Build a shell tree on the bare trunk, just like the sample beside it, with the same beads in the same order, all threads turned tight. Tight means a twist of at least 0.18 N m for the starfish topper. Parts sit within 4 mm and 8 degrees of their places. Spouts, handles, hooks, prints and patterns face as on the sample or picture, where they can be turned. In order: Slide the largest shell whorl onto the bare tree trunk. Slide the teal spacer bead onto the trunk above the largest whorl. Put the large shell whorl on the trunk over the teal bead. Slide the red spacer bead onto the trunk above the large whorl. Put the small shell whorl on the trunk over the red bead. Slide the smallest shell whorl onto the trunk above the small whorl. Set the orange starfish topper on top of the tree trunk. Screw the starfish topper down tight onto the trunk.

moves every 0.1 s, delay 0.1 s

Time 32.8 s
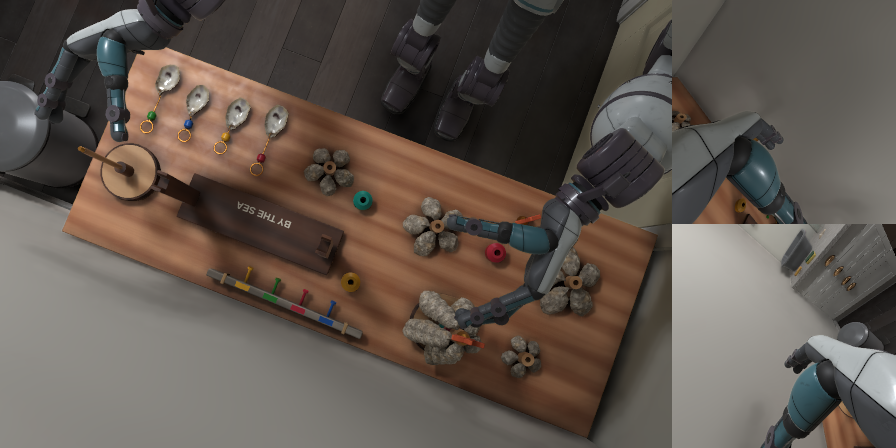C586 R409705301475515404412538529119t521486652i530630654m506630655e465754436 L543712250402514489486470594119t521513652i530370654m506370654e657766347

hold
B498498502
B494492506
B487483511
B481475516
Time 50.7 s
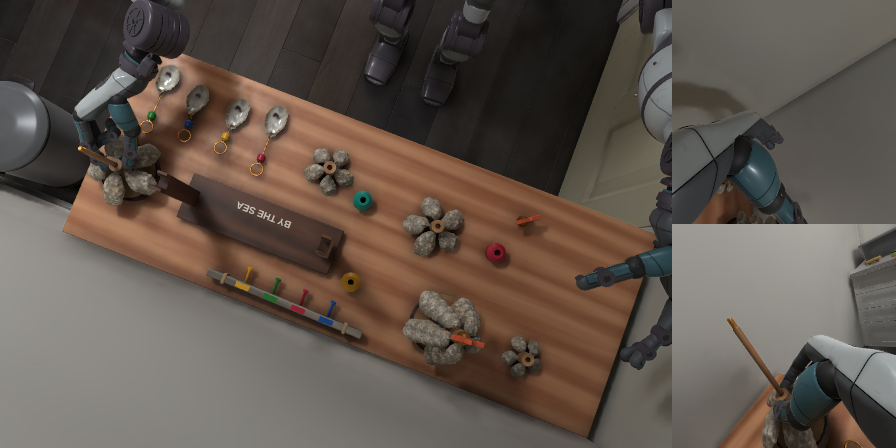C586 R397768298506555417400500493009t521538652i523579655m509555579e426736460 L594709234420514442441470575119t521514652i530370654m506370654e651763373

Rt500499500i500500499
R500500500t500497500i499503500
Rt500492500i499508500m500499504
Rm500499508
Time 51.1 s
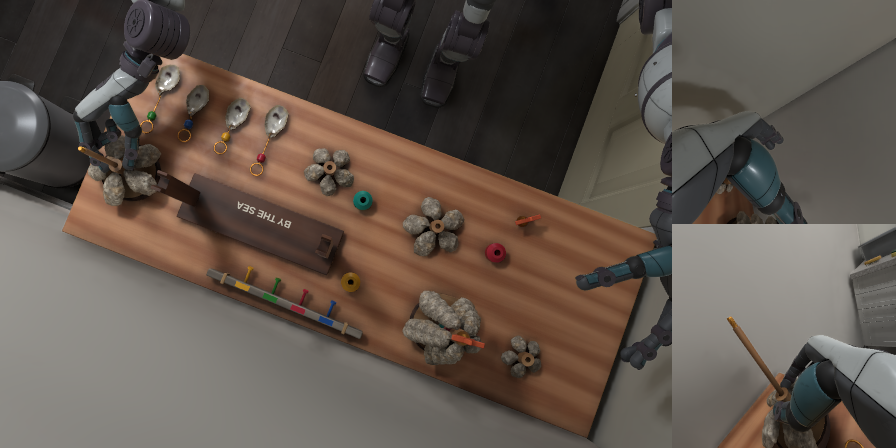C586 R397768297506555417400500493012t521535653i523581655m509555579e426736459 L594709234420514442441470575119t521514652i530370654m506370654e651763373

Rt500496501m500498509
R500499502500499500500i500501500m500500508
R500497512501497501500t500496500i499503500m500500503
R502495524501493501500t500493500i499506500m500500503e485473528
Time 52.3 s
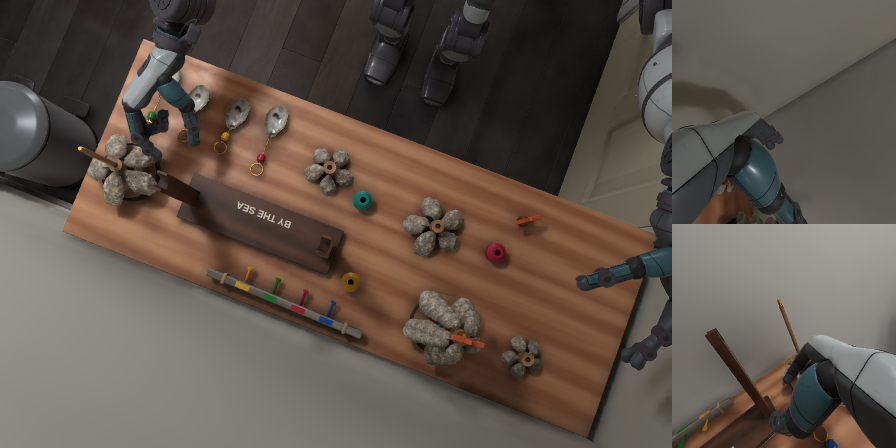C586 R429765304531561427409497459031t521523653i521594655m509554593e417722467 L594709233420514442441470575119t521514652i530370654m506370654e651763373

R557502492503484501500
R557501492503485501500
R557503491503485501500e495503478
R557504489502485501500e495504474
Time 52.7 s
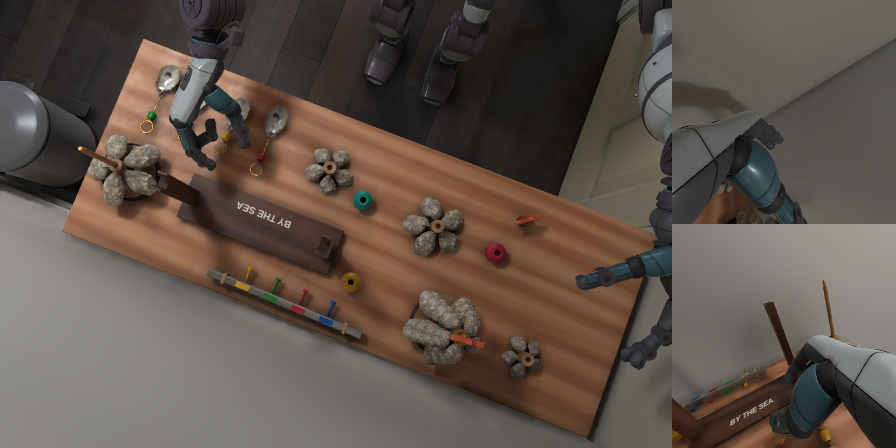C586 R453766302544564437419497441031t521523653i521594655m509554593e415724460 L594709234420514442441470575119t521514652i530370654m506370654e651763373

R556504487502484501500
R556505485503484502500
R555506481503485502500
R553508478503485501500
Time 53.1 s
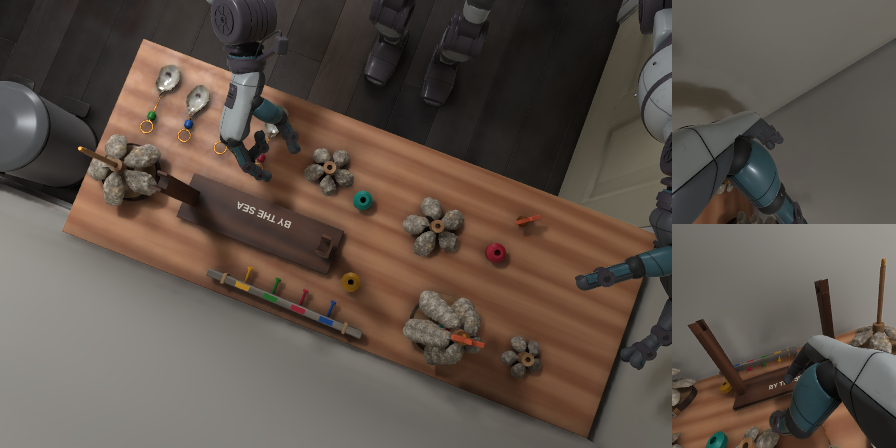C586 R477768297554568450434497425031t521523653i521594655m509554593e416728447 L594709234420514442441470575119t521514652i530370654m506370654e651763373

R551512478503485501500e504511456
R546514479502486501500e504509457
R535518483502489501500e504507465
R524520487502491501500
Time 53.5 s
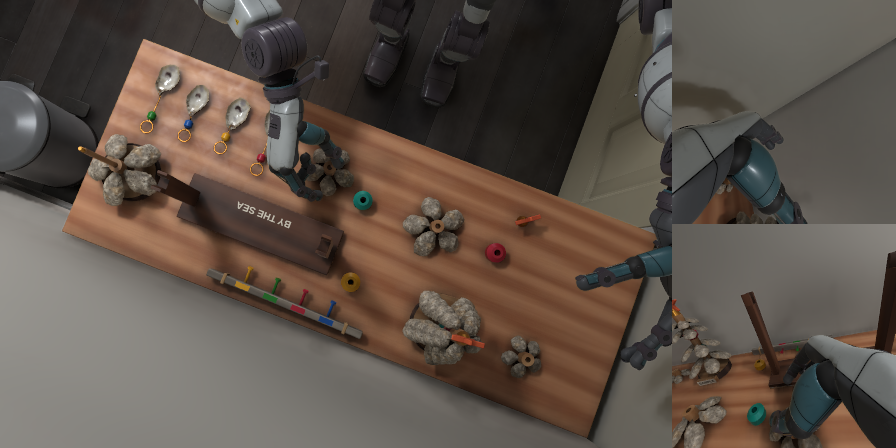C586 R497773290561570463450499414031t521523653i521594655m509554593e418733431 L594709233420514442441470575119t521514652i530370654m506370654e651763373

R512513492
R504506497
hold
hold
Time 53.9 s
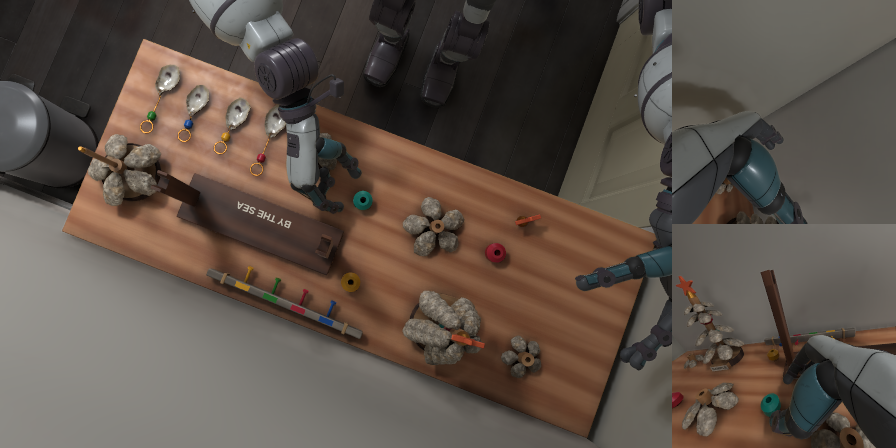C586 R502778287563571468455500411031t521523653i521594655m509554593e419734427 L594709234420514442441470575119t521514652i530370654m506370654e651763373

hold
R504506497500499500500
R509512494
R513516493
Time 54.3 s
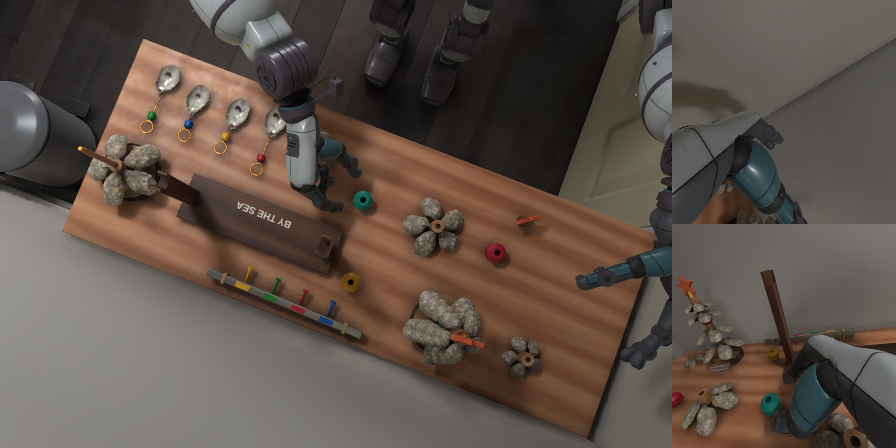C586 R503779287563571469456500410031t521523653i521594655m509554593e420735426 L594709234420514442441470575119t521514652i530370654m506370654e651763373

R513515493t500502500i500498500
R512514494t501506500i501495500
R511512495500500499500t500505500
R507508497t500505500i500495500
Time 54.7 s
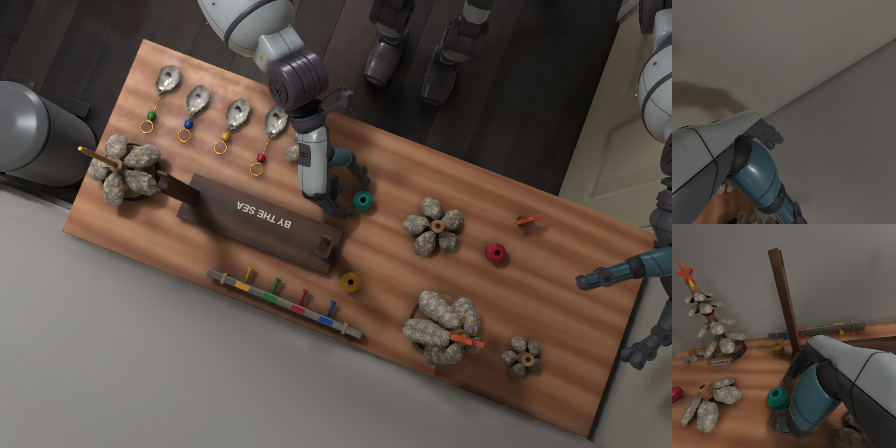C586 R508785284563571469456500410026t521526653i522591655m509554593e425740424 L594709234420514442441470575119t521514652i530370654m506370654e651763373

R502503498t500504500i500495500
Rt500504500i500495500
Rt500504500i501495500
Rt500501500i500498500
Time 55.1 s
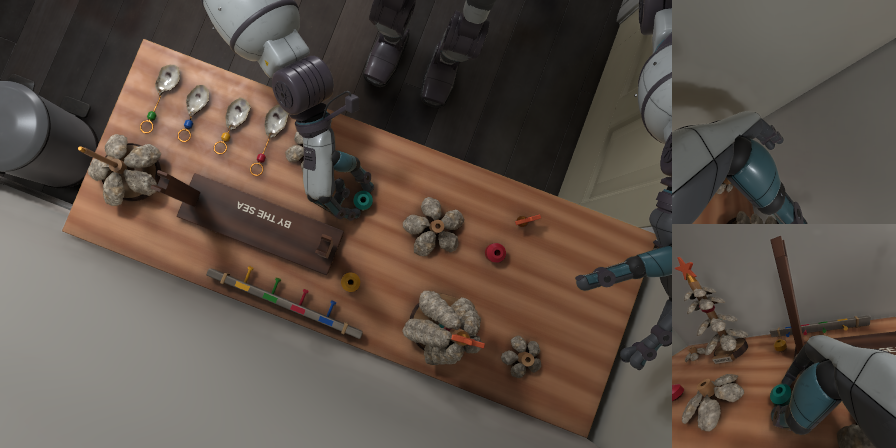C586 R509787283564571469456500410019t522531653i522585655m509554593e426741423 L594709234420514442441470575119t521514652i530370654m506370654e651763373

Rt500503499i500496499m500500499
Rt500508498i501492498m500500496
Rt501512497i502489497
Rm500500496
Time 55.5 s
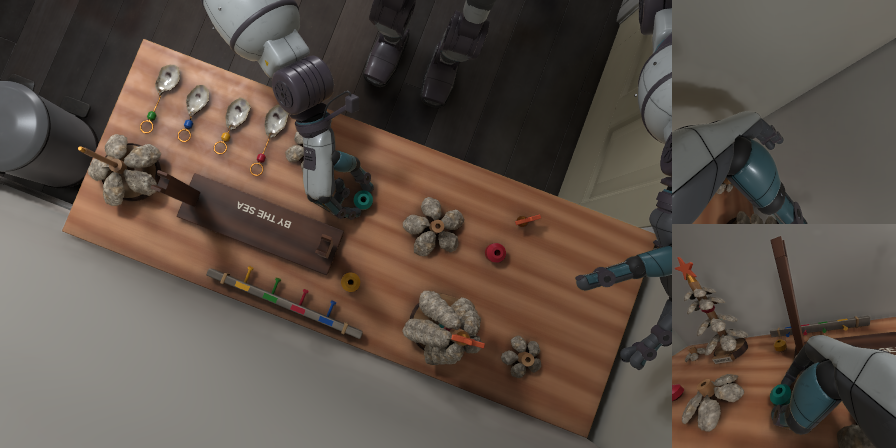C586 R509787283564571469456500410017t521531653i523584655m509554592e426741423 L594709234420514442441470575119t521514652i530370654m506370654e651763373

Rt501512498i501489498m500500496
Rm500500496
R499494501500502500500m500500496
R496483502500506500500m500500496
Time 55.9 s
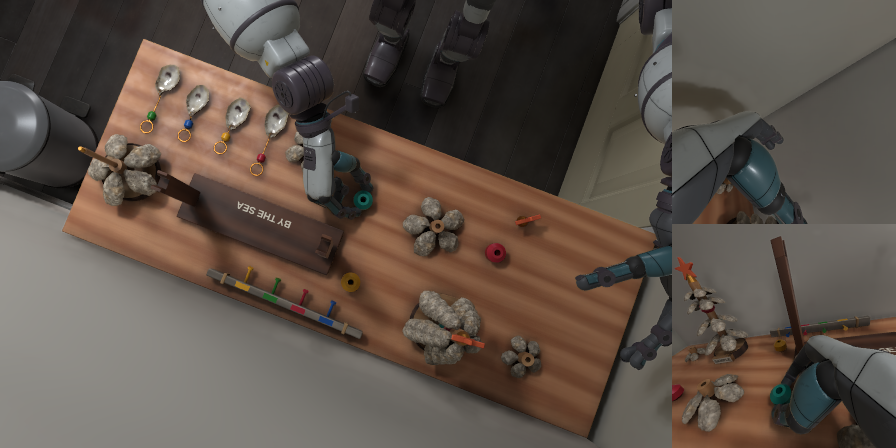C586 R509786283564571469456500410016t522532653i523583655m509555586e426741424 L594709234420514442441470575119t521514652i530370654m506370654e651763373

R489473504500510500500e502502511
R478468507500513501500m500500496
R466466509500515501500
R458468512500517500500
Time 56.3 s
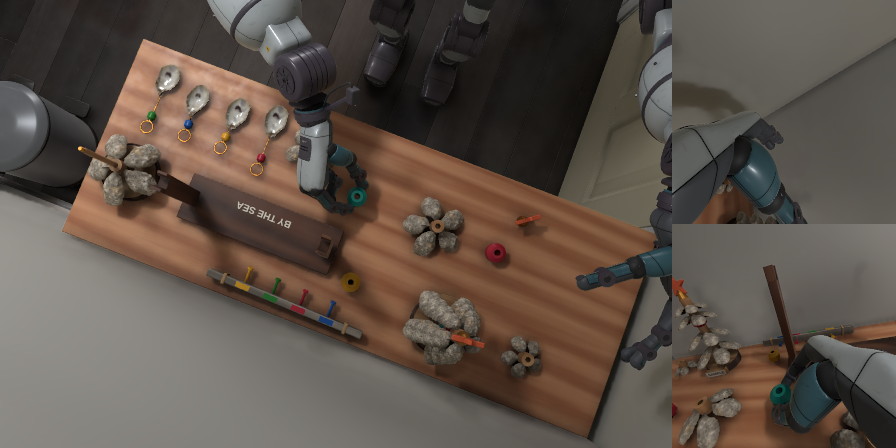C586 R502775285558571460443500418016t522532653i523584655m509555581e426741430 L594709234420514442441470575119t521514652i530370654m506370654e651763373

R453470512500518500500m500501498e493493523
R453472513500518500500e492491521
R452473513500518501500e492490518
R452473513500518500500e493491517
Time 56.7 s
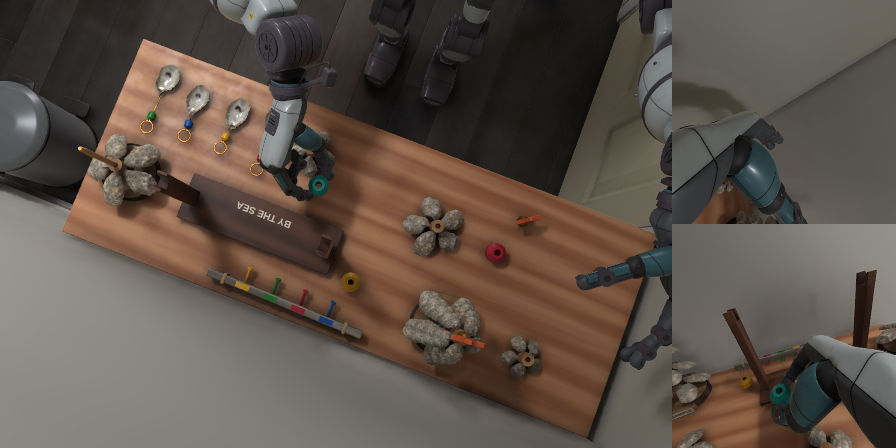C586 R483763289547570447425500434017t522532653i523584655m509556578e423738439 L594709234420514442441470575119t521514652i530370654m506370654e651763373

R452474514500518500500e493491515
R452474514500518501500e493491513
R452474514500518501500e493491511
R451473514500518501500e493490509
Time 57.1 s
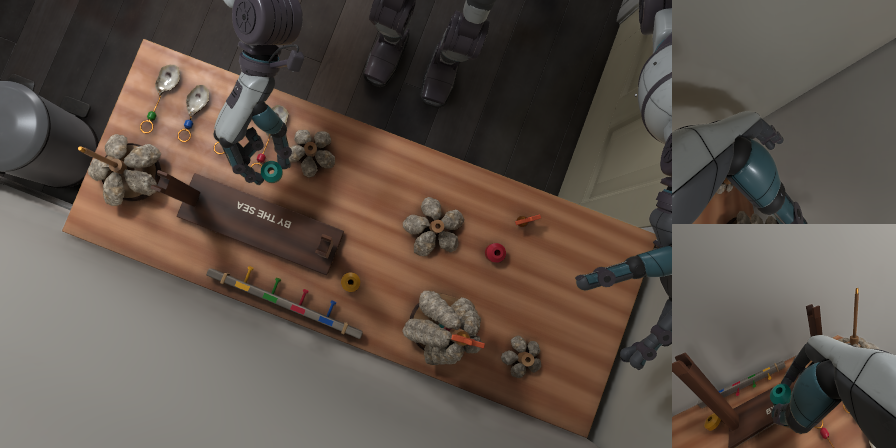C586 R463752294532570437411500454017t522532653i523584655m509556578e420734445 L594709234420514442441470575119t521514652i530370654m506370654e651763373

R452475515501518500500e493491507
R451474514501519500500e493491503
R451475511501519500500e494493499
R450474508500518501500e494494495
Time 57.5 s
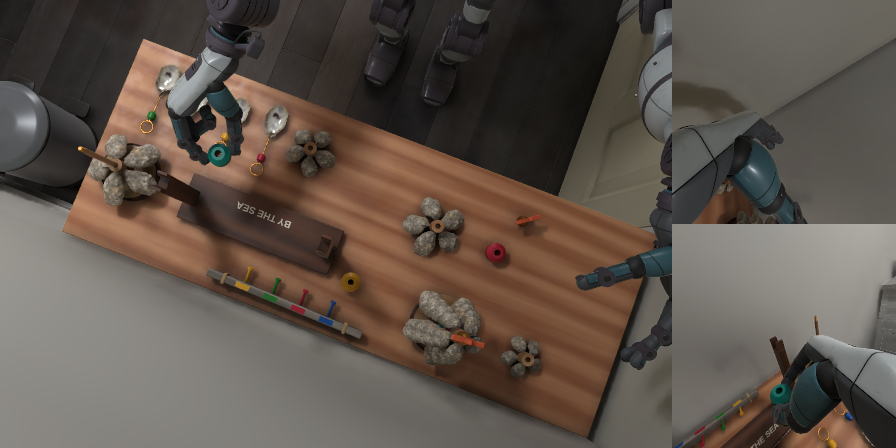C586 R443742300516571431402501478017t522532653i523584655m509556578e417730447 L594709234420514442441470575119t521514652i530370654m506370654e651763373

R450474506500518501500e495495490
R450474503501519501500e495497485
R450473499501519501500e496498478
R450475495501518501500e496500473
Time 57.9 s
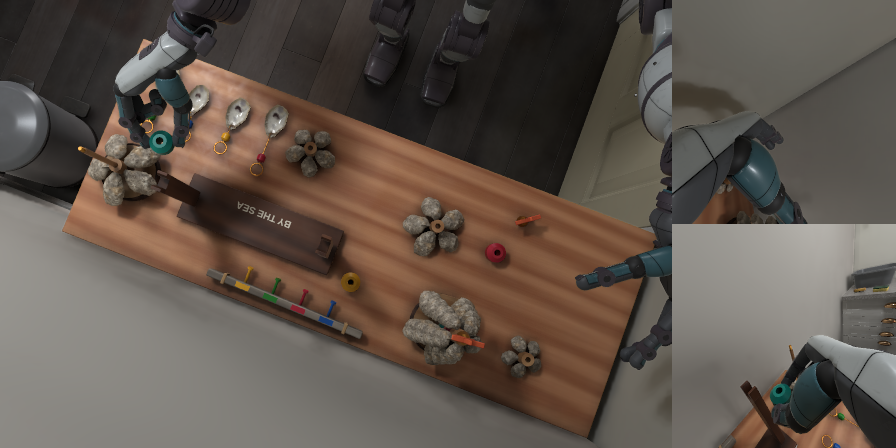C586 R422731301498571429400500503017t522532653i523584655m509556578e415728442 L594709234420514442441470575119t521514652i530370654m506370654e651762373

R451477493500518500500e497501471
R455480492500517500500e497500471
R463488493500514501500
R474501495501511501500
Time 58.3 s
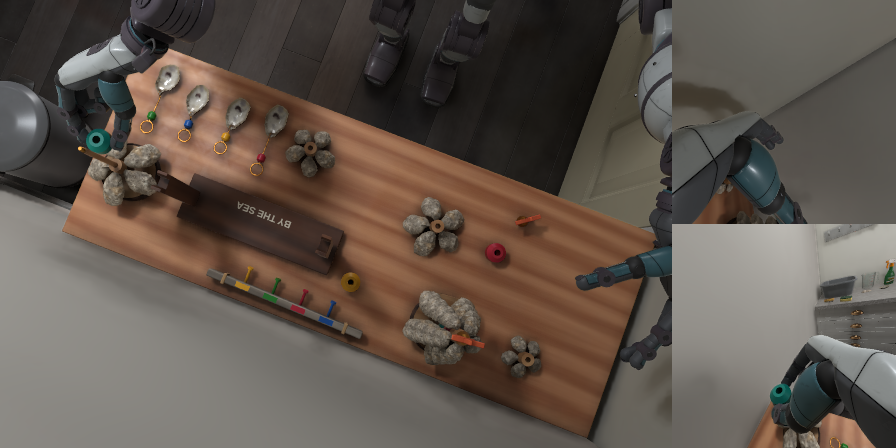C586 R403722299482571431403501526017t522532653i523584655m509556578e414728431 L594709234420514442441470575119t521514652i530370654m506370654e651763373

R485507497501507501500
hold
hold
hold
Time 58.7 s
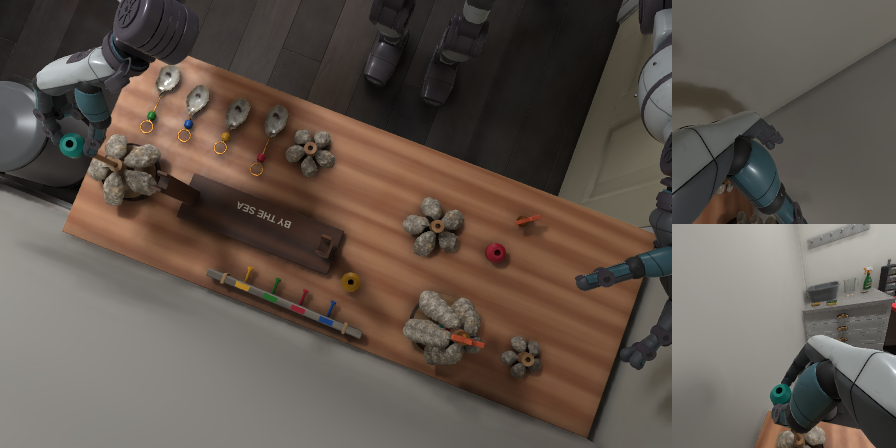C586 R397724298476571434406500533017t522532653i523584655m509556578e415729429 L594709234420514442441470575119t521514652i530370654m506370654e651763373

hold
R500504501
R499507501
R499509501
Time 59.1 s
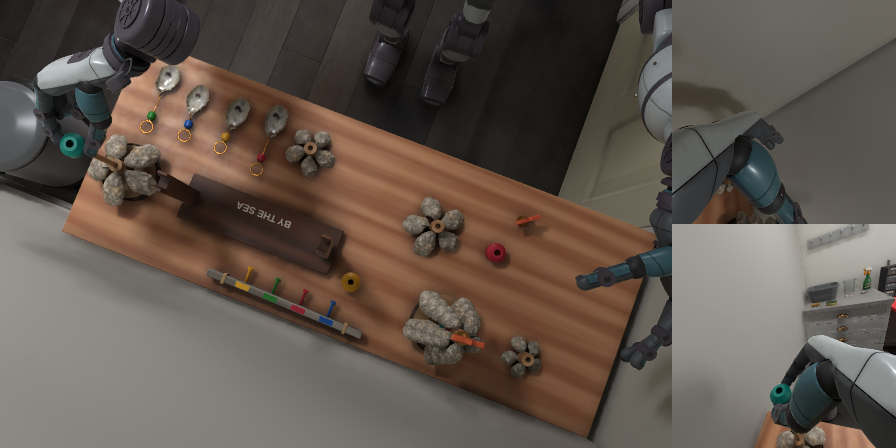C586 R397725298476571434406499533017t522532653i523584655m509556578e415729430 L594709234420514442441470575119t521514652i530370654m506370654e651763373

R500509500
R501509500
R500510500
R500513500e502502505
